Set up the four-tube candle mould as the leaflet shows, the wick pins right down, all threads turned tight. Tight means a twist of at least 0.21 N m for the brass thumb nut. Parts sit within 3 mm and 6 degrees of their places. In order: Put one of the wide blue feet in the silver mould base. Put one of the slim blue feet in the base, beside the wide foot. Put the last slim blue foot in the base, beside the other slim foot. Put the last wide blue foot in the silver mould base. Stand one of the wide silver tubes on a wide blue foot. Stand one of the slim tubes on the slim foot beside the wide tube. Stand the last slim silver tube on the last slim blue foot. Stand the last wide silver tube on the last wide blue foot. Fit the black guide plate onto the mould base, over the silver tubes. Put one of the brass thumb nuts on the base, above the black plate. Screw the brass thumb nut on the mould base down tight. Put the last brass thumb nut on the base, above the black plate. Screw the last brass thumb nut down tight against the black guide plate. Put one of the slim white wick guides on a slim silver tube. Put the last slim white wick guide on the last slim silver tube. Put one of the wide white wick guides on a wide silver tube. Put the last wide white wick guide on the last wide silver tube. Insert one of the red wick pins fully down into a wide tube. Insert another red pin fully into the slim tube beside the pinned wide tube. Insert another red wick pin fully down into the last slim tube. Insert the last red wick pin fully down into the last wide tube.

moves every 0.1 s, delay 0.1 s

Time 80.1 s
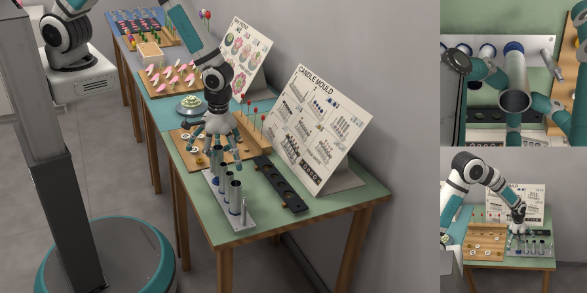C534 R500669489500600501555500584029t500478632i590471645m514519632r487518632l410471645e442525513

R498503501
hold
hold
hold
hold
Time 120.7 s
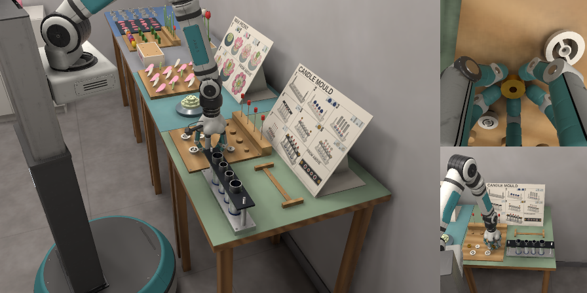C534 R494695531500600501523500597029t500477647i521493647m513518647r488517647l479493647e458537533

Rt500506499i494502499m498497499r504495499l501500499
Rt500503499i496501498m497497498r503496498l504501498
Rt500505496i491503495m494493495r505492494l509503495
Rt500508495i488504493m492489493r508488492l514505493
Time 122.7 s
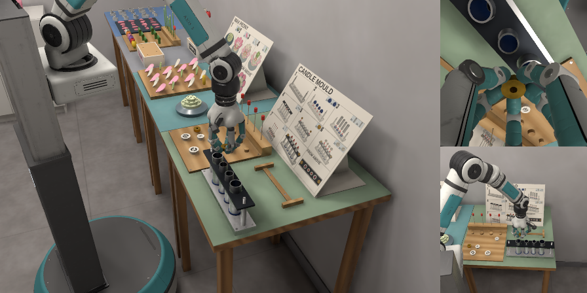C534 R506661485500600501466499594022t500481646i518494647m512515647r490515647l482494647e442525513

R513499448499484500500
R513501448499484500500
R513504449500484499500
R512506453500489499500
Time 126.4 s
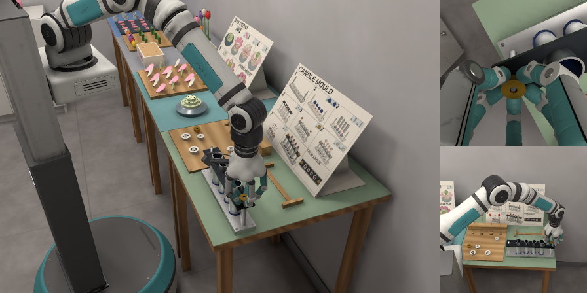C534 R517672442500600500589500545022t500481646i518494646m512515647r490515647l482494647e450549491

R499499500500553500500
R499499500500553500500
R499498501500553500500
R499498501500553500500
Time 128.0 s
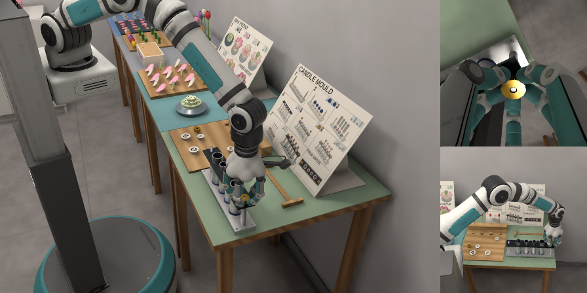C534 R517672442500600500409500459022t500481646i518495646m511515647r489515647l481494647e450549491

R499498500500553500500
R499498501500553500500
R499498501500540500500
R499498501500518500500
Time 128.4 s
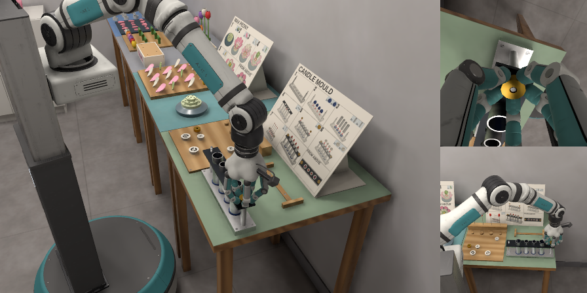C534 R517672442500600500406499534022t500481646i518495646m511515647r489515647l481494647e450550491

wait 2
Rt500505497i491503495m494493495r505491495l508504495
R499497500t500502499i497501499m498498499r502497499l503501499
R499493500t500499500i501500500m500501500r500501500l499500500
R500489500500497499500
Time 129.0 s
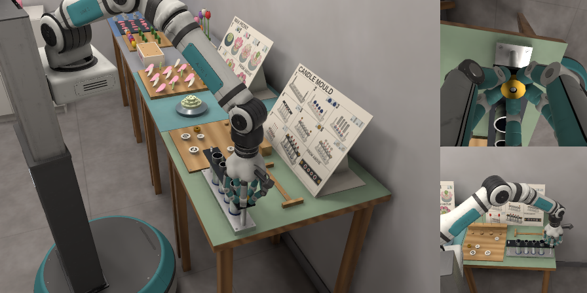C534 R517672442500600501409499542022t500480646i518495646m511516647r489515647l481494647e450550491

R499490501500479499500i501500499m500500499r499500499
R498496501500458500500t500499500m500500499r499500499l499500500
R499500501500449500500t500498500i502499500m502502500r498502500l498499500
R500500500500447500500m502502500
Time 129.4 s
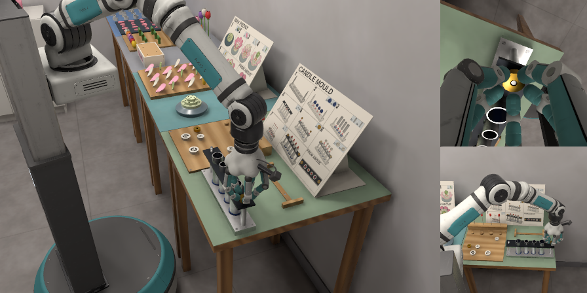C534 R517669442500600500401500512024t500480646i519495646m512517646r488516647l480494647e449548491

R499499500500447500500r499502500
R498499501500447500500i501499500
R498499501500447500500
R499499501500447500500
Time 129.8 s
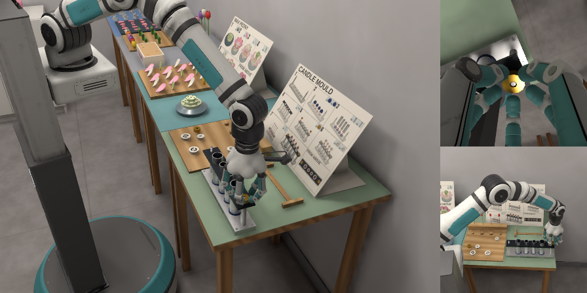C534 R517669442500600500422500437029t500478646i521494646m513518646r487518647l479493647e449548491

R499499500500447500500
R499499500500446500500
R499499501500446500500
R499499501500447500500
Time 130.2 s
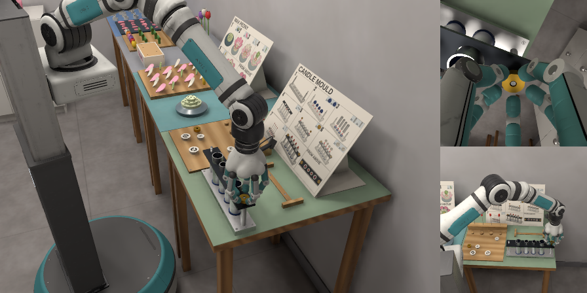C534 R517669442499600500491500400029t500478646i521493646m513518646r486518647l479493647e450548491

R499499500500447500500
R499499500500447500500
R499499501500447500500
R499499501500447500500
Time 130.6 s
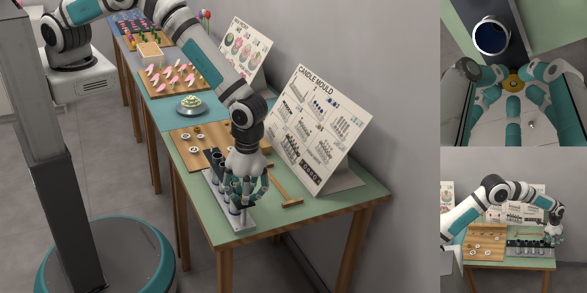C534 R517669442500600500565500424029t500478646i521493646m513518646r486518647l479493647e449548491

R499499500500447500500
R499499500500447500500
R499499500500447500500
R499498501500447500500
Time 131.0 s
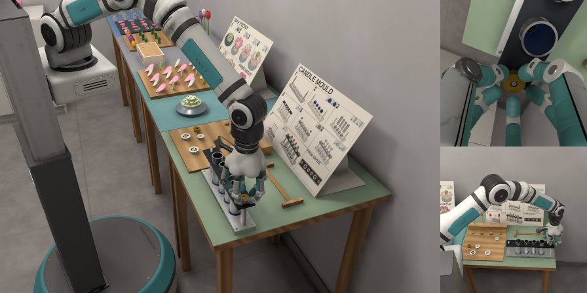C534 R517669442500600499600500493029t500478646i521493646m513518646r486518647l479493647e449548491

R499498501500447500500
R499499501500447500500
R499499500500447500500
R499499500500447500500
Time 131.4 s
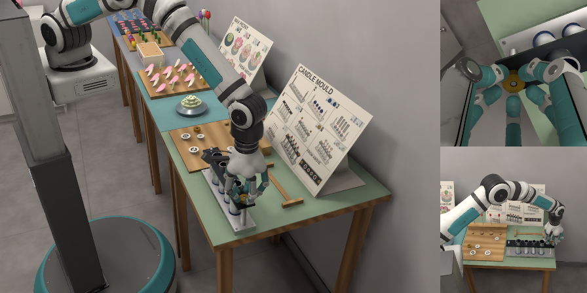C534 R517669442500600500575500567029t500478646i521493646m513518646r486518647l479493647e449548491

R499499501500447500500
R499499501500447500500
R499499501500447500500
R499499500500447500500
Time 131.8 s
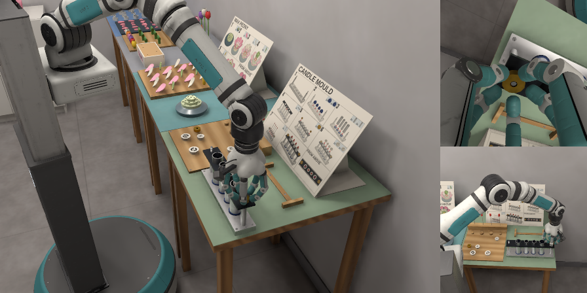C534 R517669442500600500505500600029t500478646i521493646m513518646r486518647l479493647e449548491

R499499500500447500500
R499501500500460500500
R499505501500482500500
R499505501
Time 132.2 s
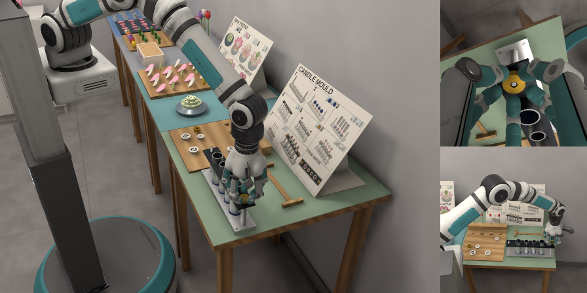C534 R517669442500600500437500578029t500478646i521493646m513518646r486518647l479493647e450548491

R499502501
R499499500500500499500
hold
hold
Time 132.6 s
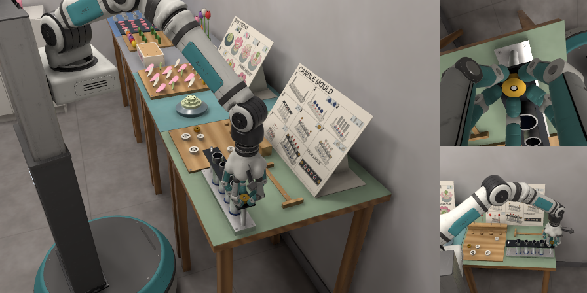C534 R517671442500600500435500576029t500478646i521493646m513518646r486518647l479493647e450549491

Rr501500500l501500500
R499499501500503500500t500503500i497501500m498497500r503497500l504501500
R499499501500509500500t500505500i496501500m497496500r503496500l505502500
R499499501500526500500r503496500l506502500
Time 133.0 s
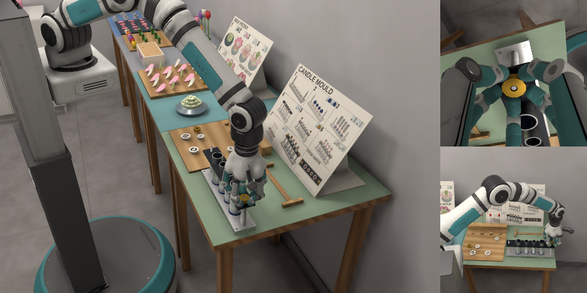C534 R517671442500600500436500577028t500478646i521493646m513518647r487518647l479493647e450549491

R499499500500543500500t500501500i501500500m497496500r500499499l501501499
R499500500500551500500t500502498i496502497m497496497r503495497l506501497
R499500501500553500500t500506497i491504495m494493495r506491495l510502494
R499499501500553500500t500509495i487505493m492490492r508488493l514503492
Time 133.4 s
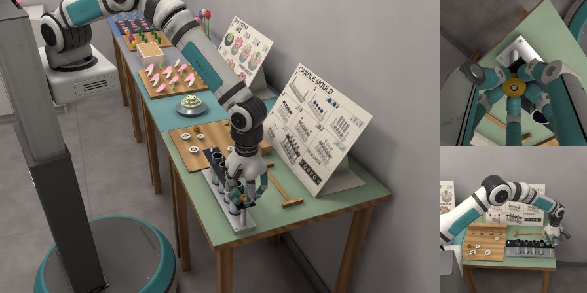C534 R517671442500600500486500599024t500480647i520493647m512516647r488516647l481495647e450549491

R499499500500552500500i488505494m492491494r507490494l513503493
R499498500500553500500
R499498501500553500500
R499498501500553500500
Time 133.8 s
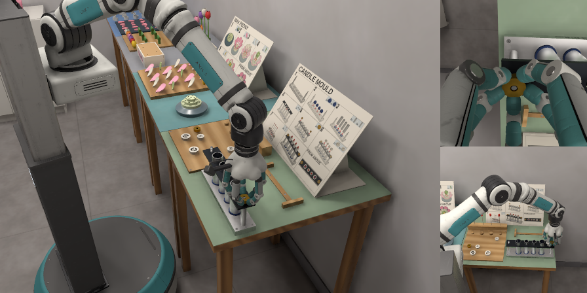C534 R517671442500600500560500580021t500482646i519493646m512515646r489515646l482495646e450549491

R499498501500553500500
R499498501500553500500
R499498501500552500500
R499498501500552500500
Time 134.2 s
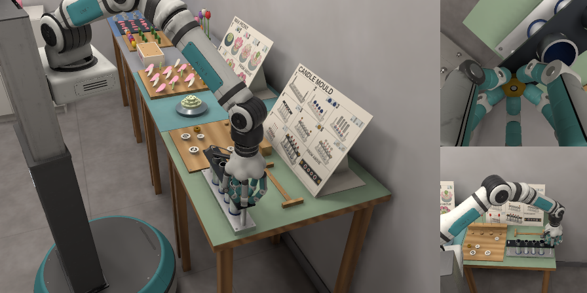C534 R517671442500600500599500513021t500482646i519493646m511515646r489515646l482495646e450549491

R499498501500553500500r508491494l513502494
R499498500500553500500
R499498500500553500500
R499498501500553499500
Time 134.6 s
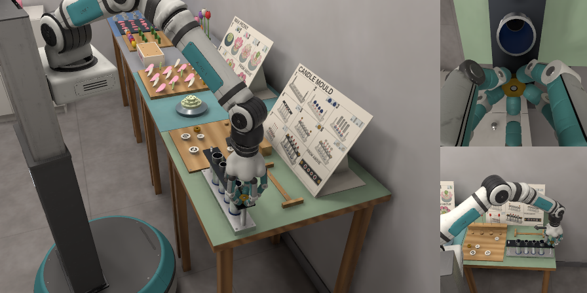C534 R517671442500600500579500439021t500482646i519493646m511515646r489515646l482495647e450549491

R499498501500553499500
R499498500500553500500
R500498500500553500500i489505494m492491494l513501493
R500498500500552500500
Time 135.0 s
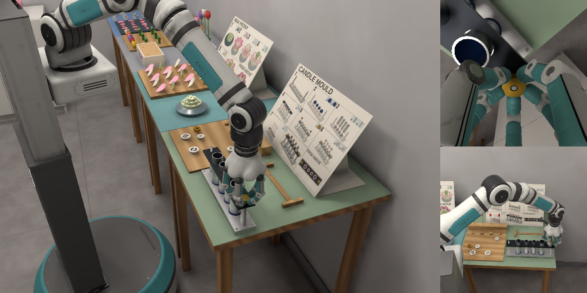C534 R517671442500600500512500401021t500481646i519493646m512515646r489515646l482495647e450549491

R499498500500552500500
R499498500500553500500
R499498500500553500500
R499498500500553500500
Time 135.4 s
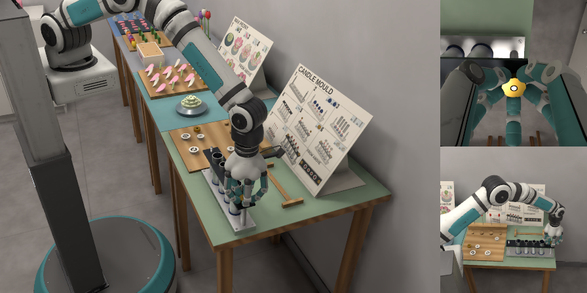C534 R517671442499600500438500421021t500481646i519493646m511515646r489515646l482494647e450549491

R499498500499553500500
R499498500499553500500
R499498500500553500500
R499498500500552500500
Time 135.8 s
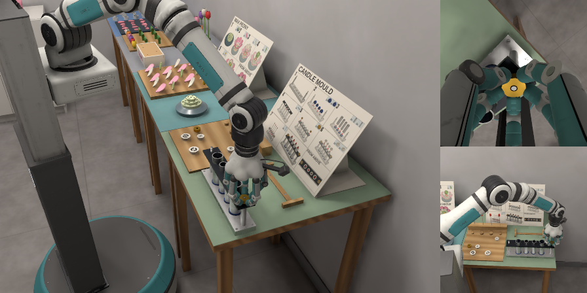C534 R517671442499600500401500489021t500481646i519493646m511515646r489515646l482494647e450549491

R499498500500539500500
R499498500500518500500
hold
hold
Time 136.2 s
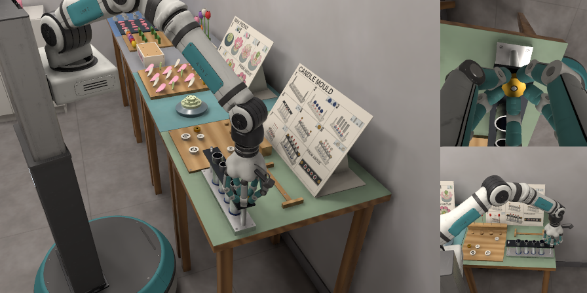C534 R517671442500600501410499543021t500482646i519494646m511515646r489515647l482494647e450550491

R499497500t500505498i492504496m494494496r506493496l509500496
R499496500t500502499i498501499m498498499r502498499l503500499
R499494500t500499500i501500500m501500500r500501500l499500500
R499492500499497499500m501500500
R499493501499478499500t500499499m501501499r500500499l500500499
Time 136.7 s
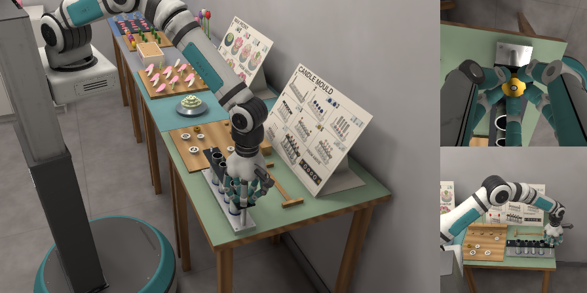C534 R517671442499600501409499542024t500481646i520493646m512516647r488516647l481494647e450549491

R498497501500458500500i501499500r500500499l499499499
R498500501500449501500t500498500m501502500r498502500l497499500
R499500500500447500500t500498501i501500500
R499500501500446500500
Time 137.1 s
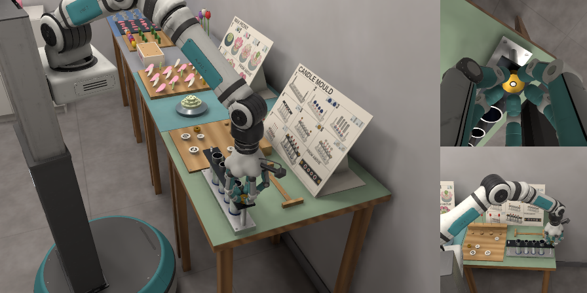C534 R517669442500600500400500492025t500479646i520493646m513517646r488517646l480494646e449548491

R499499501500447500500
R499499501500447500500
R499499501500447500500
R499499501500447500500
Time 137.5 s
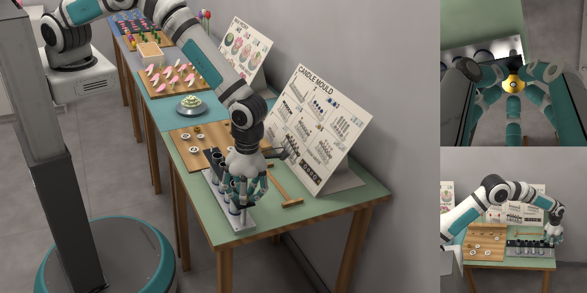C534 R517669442500600500436500423028t500478646i521493646m513517646r486518647l478493647e450548491

R499499500500447500500
R499499500500447500500
R499499500500447500500
R499499501500447500500
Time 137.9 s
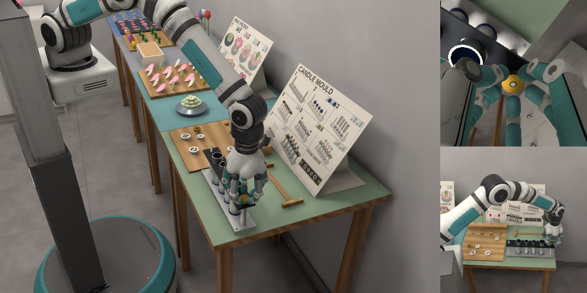C534 R517669442500600500510500401028t500478646i521493646m513518646r486518647l478493647e449548491

R499499501500447500500
R499499501500447500500
R499498500500447500500
R499498500500446500500
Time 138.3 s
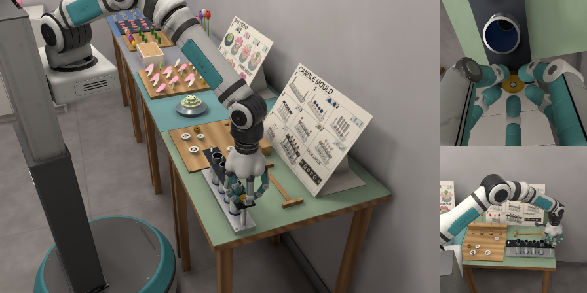C534 R517669442500600500578500438028t500478646i521493646m513518646r486518647l478493647e449548491

R499499500500446500500
R499499501500447500500
R499499501500447500500
R499499501500447500500
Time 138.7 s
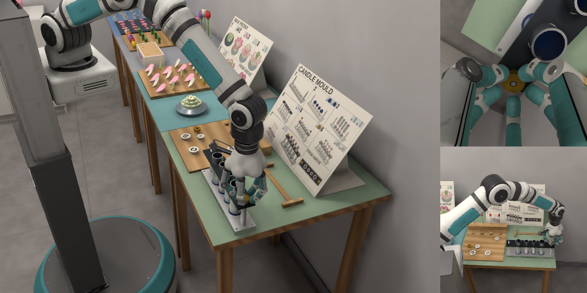C534 R517669442500600500599500513028t500478646i521493646m513518646r486518647l478493647e449548491

R499499500500447500500
R499499500500447500500
R498499501500447500500
R498499501500447500500
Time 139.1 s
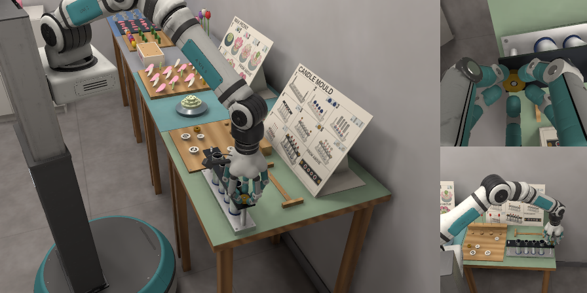C534 R517669442500600500560500580028t500478646i521493646m513518646r486518647l478493647e449548491

R499499501500447499500
R499499500500447499500
R499499500500447500500
R499499500499447500500
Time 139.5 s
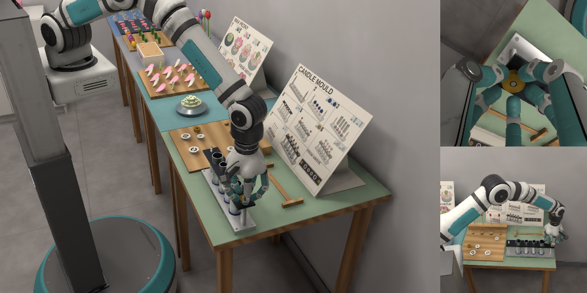C534 R517669442500600501485499599028t500478646i521493646m513518646r486518647l478493647e449548491

R499501501500460500500
R499505501500482500500
R499505500
R499502500
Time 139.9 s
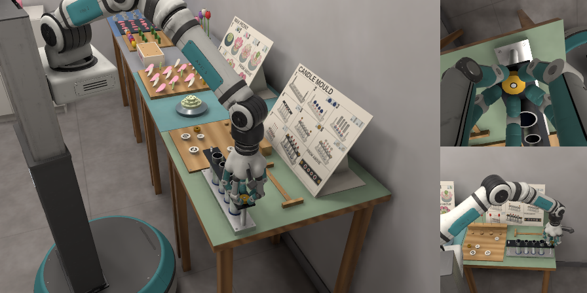C534 R517671442500600500435499576028t500478646i521493646m513518646r486518647l478493647e450549491

hold
hold
Rr501499500l501500500
R499499501500503500500t500504500i497501501m498498500r503497500l504501500
R499499501500509500500t500505500i496501500m497497500r503496500l505502500
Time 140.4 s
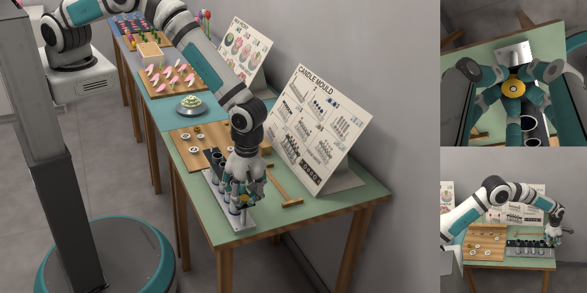C534 R517671442500600500435500576028t500478647i521493646m513518646r487518647l478493647e450549491

R499499501500526500500t500505500i496501500r503495500l505502500
R499499501500543500500t500499500m500501500r500499500l503501500
R499499501500551500500t500504497i495502497m497496497r503494496l505501497
R499499500500552500500t500508496i490504495m494492495r506491494l509502495
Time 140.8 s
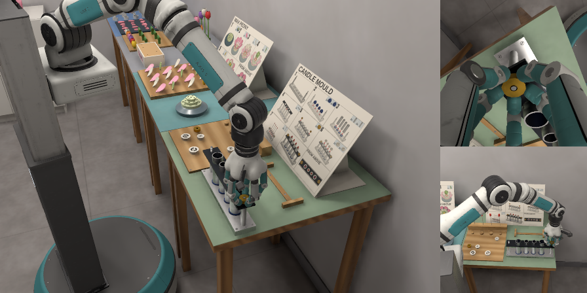C534 R517671442500600500467500594025t500480648i519494647m512516647r489517648l481494648e450549491

R499499500500552500500t500511495i487505493m493490494r507488493l513503493
R499498500499553500500l512503493
R499498501499553500500
R499498501500553500500r506488493
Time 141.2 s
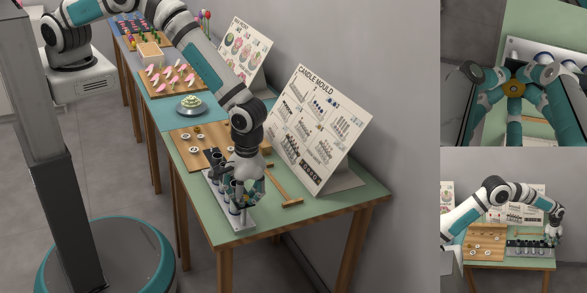C534 R517672442500600500543500590022t500481647i518494646m511515646r490516647l482495647e450549491

R499498500500553500500i489505494
R499498500500553500500
R499498501500552500500
R499498501500552500500
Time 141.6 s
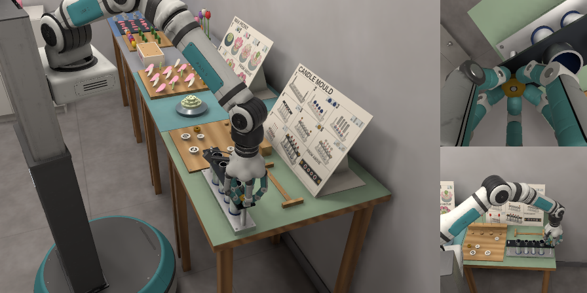C534 R517672442500600500595500532022t500481647i518494646m511515646r490516647l482495646e450549491

R499498500500553500500
R499498500500553500500
R499498501499553500500
R499498501499553500500
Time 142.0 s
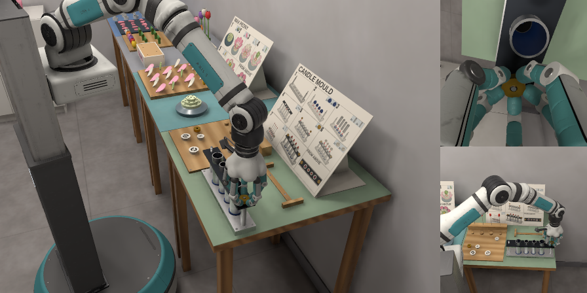C534 R517672442499600500590501456022t500481647i518494646m511515646r490516647l482495646e450550491

R499498500500553499500
R499498500500552499500i489506494m495491495r505487493l512502494
R499498500500552500500
R499498501500553500500
